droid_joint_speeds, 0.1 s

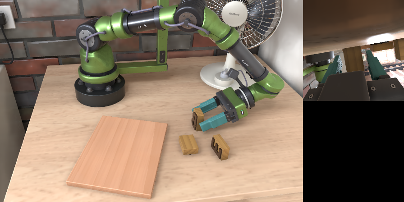R joints -58 67 15 70 -91 143 -69, 225 288 30, 4 -91 -41, 100 5 0, 62. Camera 866 42 538, -82 13 -56, 15 99 1

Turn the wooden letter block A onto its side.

[-0.07, -0.01, -0.09, -0.10, -0.03, 0.11, -0.17, 0.34]
